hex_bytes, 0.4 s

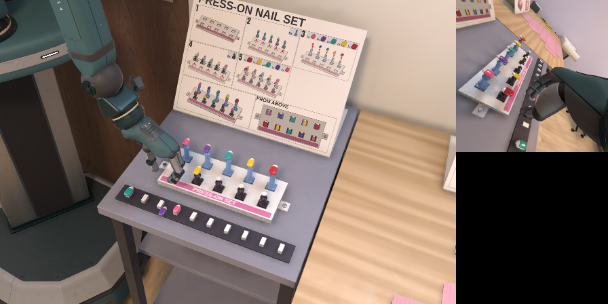R -118 771 688, 0 100 0, 85 0 -52, 30, tips 15 23 124, 24 69 126, 7 69 125. Base. Camera 828, 2 72 70, 100 -2 0

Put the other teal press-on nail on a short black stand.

5E35679277FF7F4960B17800800800800800800800800800800800800
